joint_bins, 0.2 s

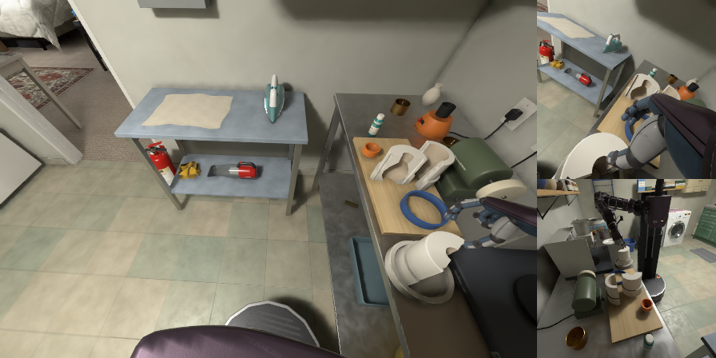R joints 28 107 -40 123 -72 36 -171, 372 -321 188, -9 26 -96, 98 20 -4, 48, tips 12 9 105, 20 69 105, 5 70 105, -8 33 55, -18 33 50. Torso joints 706. Base. Head 13 52. Camera 123 14 560, 60 15 -79, 23 -97 0

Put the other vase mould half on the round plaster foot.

125 123 133 125 125 132 131 152 128 128 128 128 128 128 128 128 128 128 128 128 128 128 128 128 142 130 132 128 128
